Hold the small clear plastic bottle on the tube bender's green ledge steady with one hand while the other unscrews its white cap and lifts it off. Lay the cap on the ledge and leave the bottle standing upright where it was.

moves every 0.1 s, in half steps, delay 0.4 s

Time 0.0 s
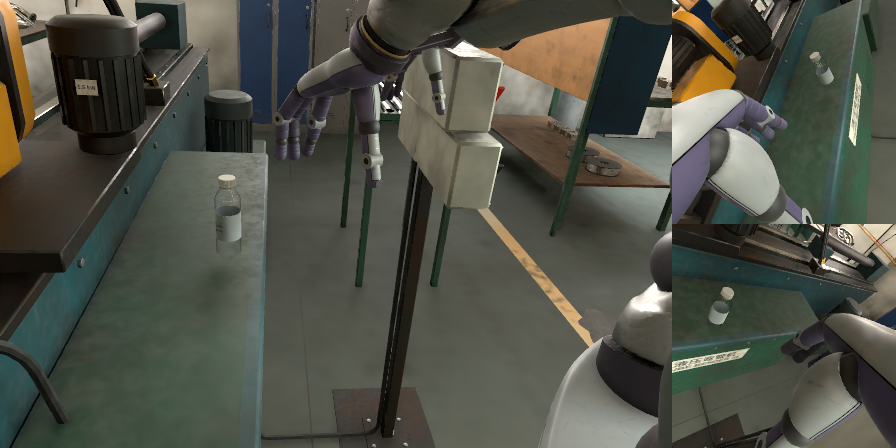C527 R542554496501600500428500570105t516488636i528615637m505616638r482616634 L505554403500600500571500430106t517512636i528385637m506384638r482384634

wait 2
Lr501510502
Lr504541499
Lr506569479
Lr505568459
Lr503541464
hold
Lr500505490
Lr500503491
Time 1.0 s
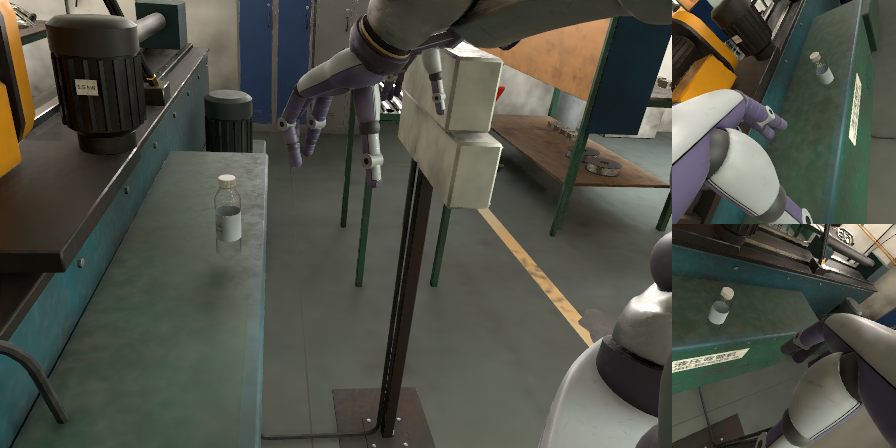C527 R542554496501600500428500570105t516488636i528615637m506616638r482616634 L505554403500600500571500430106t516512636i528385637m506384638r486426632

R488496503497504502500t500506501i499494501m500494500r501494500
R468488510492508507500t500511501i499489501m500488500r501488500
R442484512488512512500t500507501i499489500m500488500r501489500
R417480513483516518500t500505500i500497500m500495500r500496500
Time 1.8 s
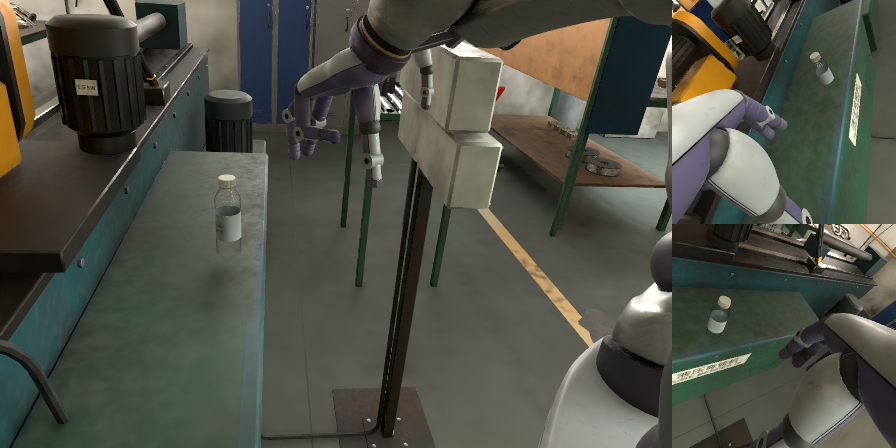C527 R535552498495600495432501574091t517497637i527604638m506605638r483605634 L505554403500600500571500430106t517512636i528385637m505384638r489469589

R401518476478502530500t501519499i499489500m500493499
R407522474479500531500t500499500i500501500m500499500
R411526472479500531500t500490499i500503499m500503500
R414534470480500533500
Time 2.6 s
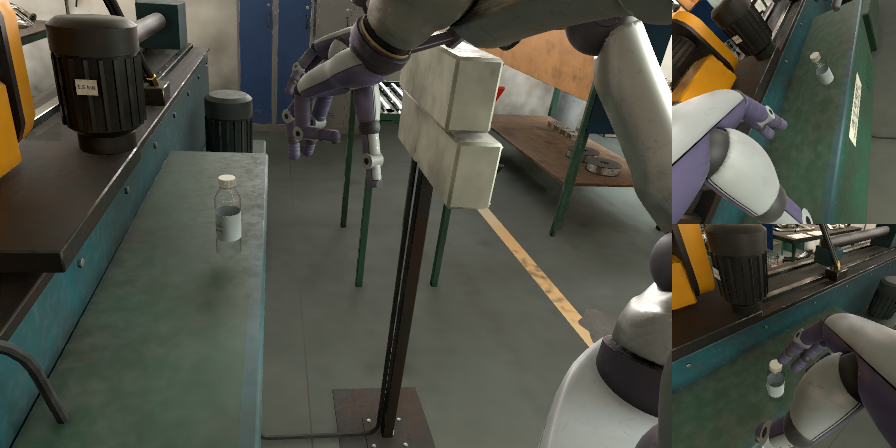C527 R490555490457583465439502579077t517507638i527600639m506600638r484603634 L505554403500600500572500430106t517512636i528385637m506384638r489469588

R463556501486518532500
R473560509489522528500
R485562518489526525500
R493566527492530521500
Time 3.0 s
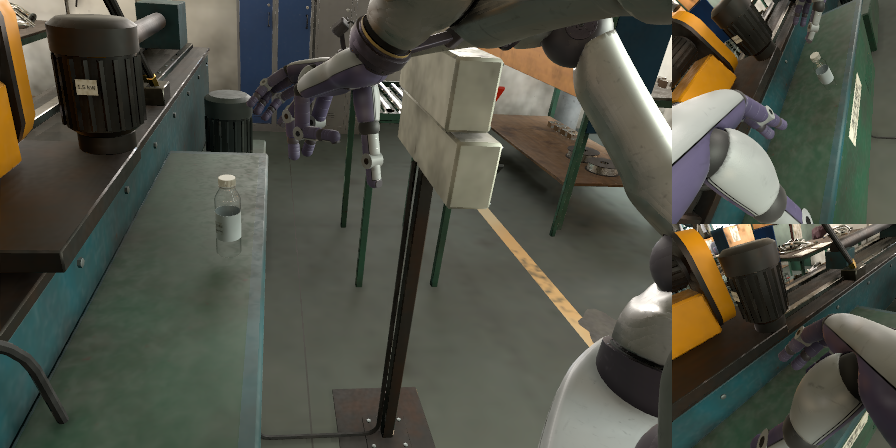C527 R474563485437565457443498582086t517500637i527602638m506603638r484603634 L505554403500600500571500430106t517512636i528385637m505384638r489469588

R501570532494532520500
R505570535495532519500
R508572537496532516500
R512574539498534515500
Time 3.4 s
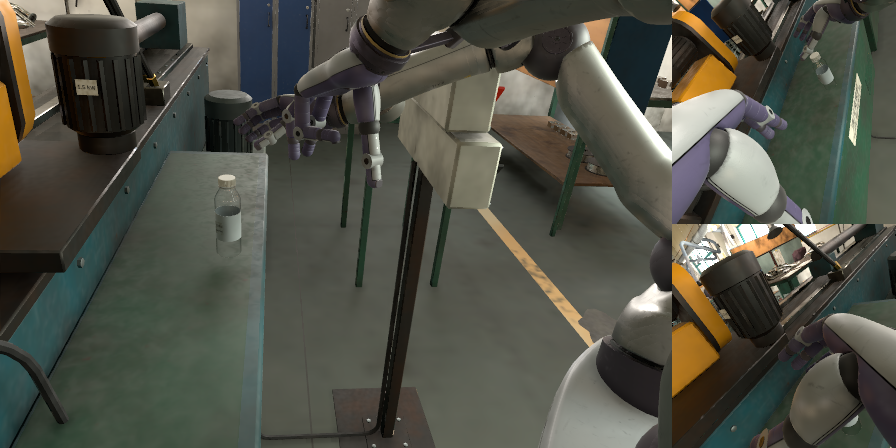C527 R467574487419546464457495590086t517500637i527602638m505603638r484603634 L505554403500600500571500430106t517512636i528385637m506384638r489469588

R512580539498536515500
R511580538499534514500
R512584535499534514500
R511590533498534515500
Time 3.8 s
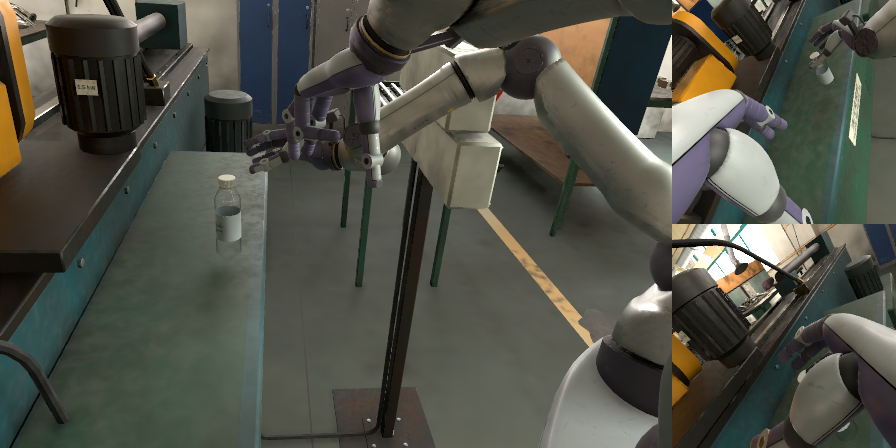C527 R467589495407532483480494598086t517500637i527602638m506603638r484603634 L505554403500600500571500430106t517512636i528385637m505384638r489469588

R508586528496530516500
R506582522496526516500
R503564512498520515500
R501554506498516513500
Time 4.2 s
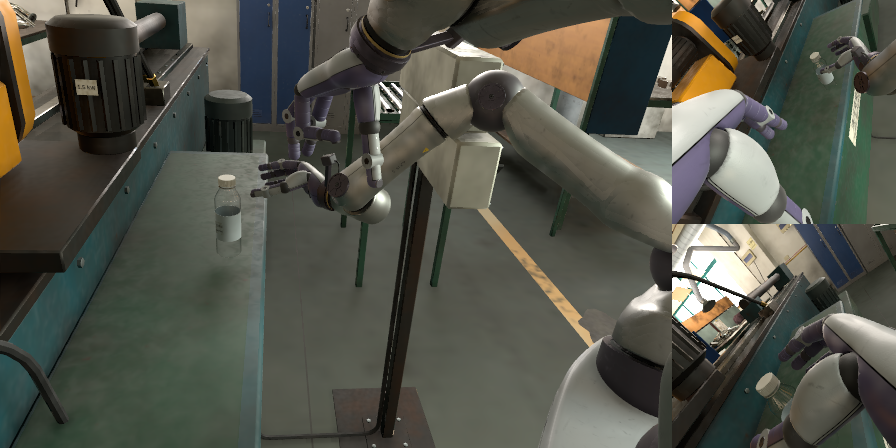C527 R470606505403521508507494600086t517500637i527602638m505603638r484603634 L505554403500600500572500430106t517512636i528385637m506384638r489469588

R500532504500510507500
hold
R500502500
hold
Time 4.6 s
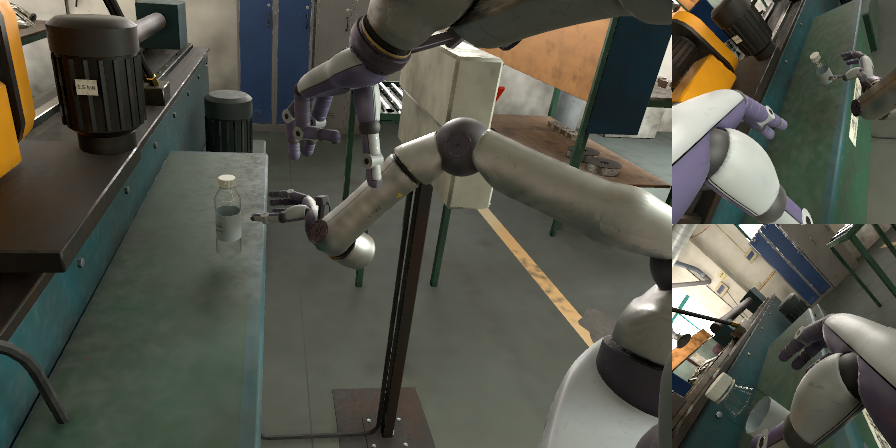C527 R472623510404510527527499596086t517500637i527602638m506603638r484603634 L505554403500600500572500430106t517512636i528385637m506384638r489469588

hold
R490500503
R476500507500498500500
R461504509500496500500
R452506513500494500500
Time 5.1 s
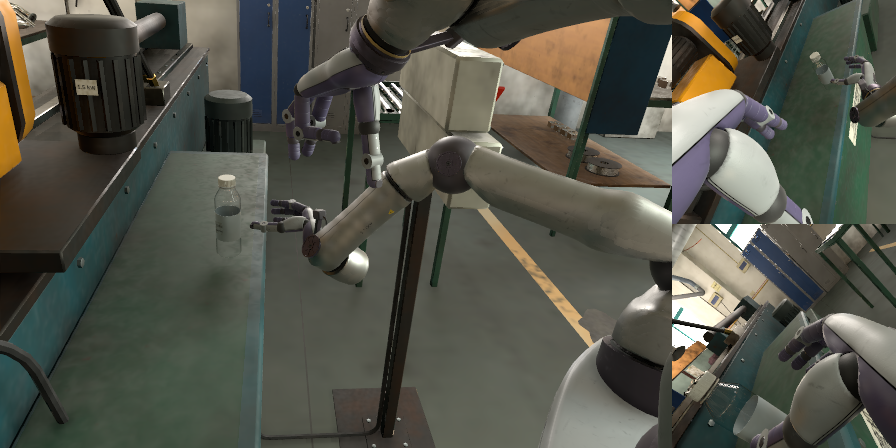C527 R472627511405507531531500595086t517500637i527602638m506603638r484603634 L505554403500600500571500430106t517512636i528385637m505384638r489469588

R444506515499494498500
R444504515499494498500i500499500m500499500
R448504515500494500500t500502500m500499500r500496500
R454504513500494500500t500514501i499492501m500496500r501494500
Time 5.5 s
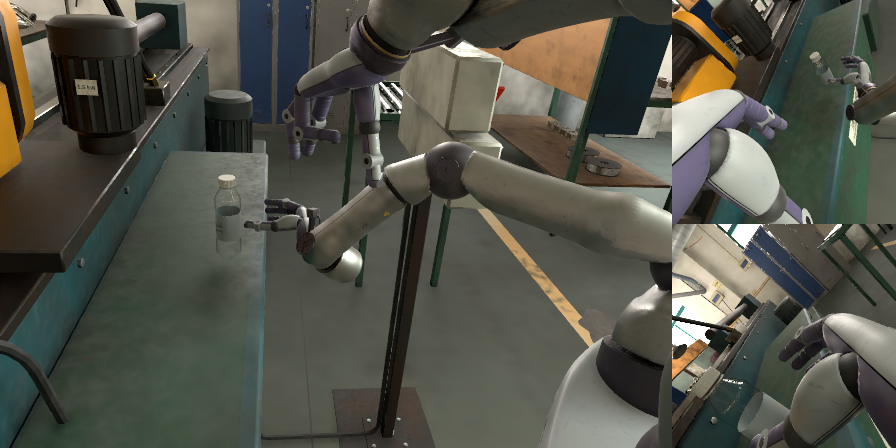C527 R467628512405507530530500596086t517500637i527602638m506603638r484603634 L505554403500600500572500430106t517512636i528385637m506384638r489469588

R466504509t500502500i500497500m500497500r500498500
R478502506500498500500t500502500i500496500m500495500r500495500
R487502506500498500500t500500499i500498499m500495500
Ri500497500
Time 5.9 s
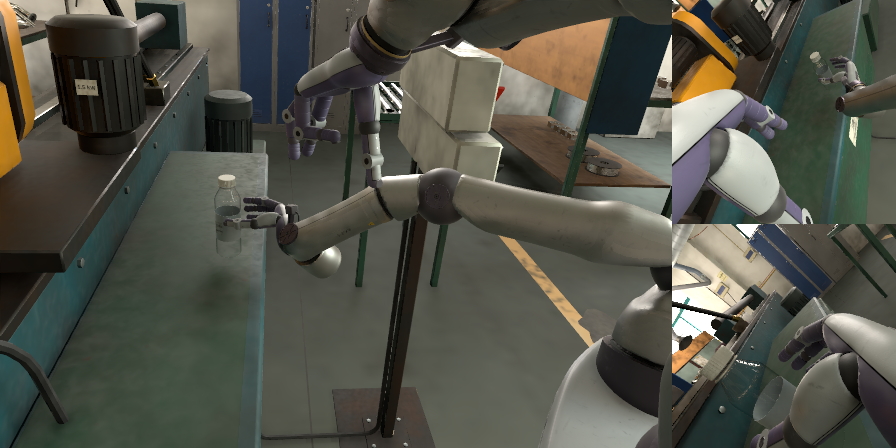C527 R455629516403507525525500597085t517500637i527602638m506603638r484602634 L505554403500600500572500430106t517512636i528385637m506384638r489469588

Rt500500499i500499500m500499500
Rt500517499i499489500m500494499r500495500
Rt500503500i500497500m500497500r500497500
Rt500505500i500495500m500495500r500495500
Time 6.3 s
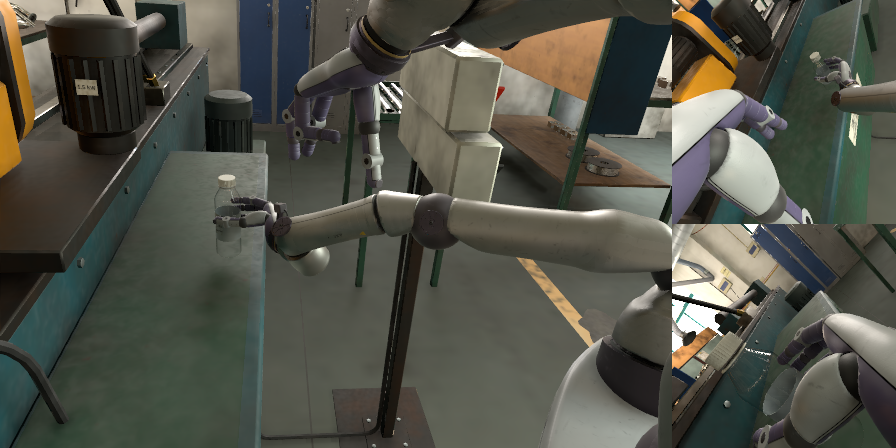C527 R449629517403507523523500597074t517506637i527596638m506597638r484596634 L505554403500600500571500430106t517512636i528385637m505384638r489469588

Rt500503500i500495500m500496500r500495500
Rt500504500i500495500m500495500
Rt500504500i500495500m500495500r500495500
Rt500498500i500500499m500496500r500495500
